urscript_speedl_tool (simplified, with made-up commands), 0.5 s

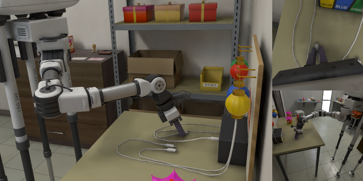R 145 526 974, 42 90 6, 12 0 -99, 12. Base. Camera 1341, -2 34 94, 100 5 0

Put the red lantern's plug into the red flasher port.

speedl(in_tool([0.028, 0.026, -0.047, -0.04, 0.00, 0.08]), a=5)
rq_move(255)
set_base([0.000, 0.000, 0.000])
